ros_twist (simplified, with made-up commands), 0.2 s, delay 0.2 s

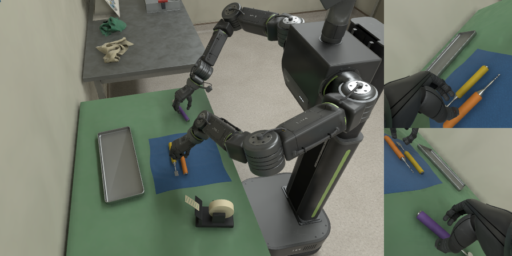R 492 -261 32, 7 2 -100, 96 27 7, 35, tips 13 14 105, 20 62 106, 6 61 106, -8 34 55, -18 33 49. L 547 31 52, 3 1 -100, -100 6 -3, 20, tips 13 -20 105, 20 -53 106, 5 -53 105, -9 -36 47, -18 -35 42. Base. Camera 621 750 912, -12 -70 -70, -98 18 -2

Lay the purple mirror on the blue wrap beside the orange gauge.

right_twist: {linear: {x: 0.001, y: 0.000, z: -0.008}, angular: {x: 0.00, y: 0.00, z: 0.00}}
right_gripper: {position: 0.019}
right_thumb: {thumb_x: 0.000, thumb_y: 0.013, thumb_z: 0.000}
right_index: {index_x: 0.000, index_y: -0.022, index_z: 0.000}
right_middle: {middle_x: 0.000, middle_y: -0.019, middle_z: 0.000}
right_ring: {ring_x: 0.000, ring_y: 0.000, ring_z: 0.000}
right_little: {little_x: 0.000, little_y: 0.000, little_z: 0.000}
left_twist: {linear: {x: 0.069, y: 0.054, z: 0.015}, angular: {x: 0.09, y: 0.27, z: -0.61}}
left_gripper: {position: 0.025}
left_thumb: {thumb_x: 0.000, thumb_y: -0.002, thumb_z: 0.005}
left_index: {index_x: 0.000, index_y: 0.000, index_z: 0.000}
left_middle: {middle_x: 0.000, middle_y: 0.000, middle_z: 0.000}
left_ring: {ring_x: 0.000, ring_y: 0.002, ring_z: 0.018}
left_little: {little_x: -0.001, little_y: -0.001, little_z: 0.011}
cmd_vel: {linear: {x: 0.000, y: 0.000}, angular: {z: 0.00}}
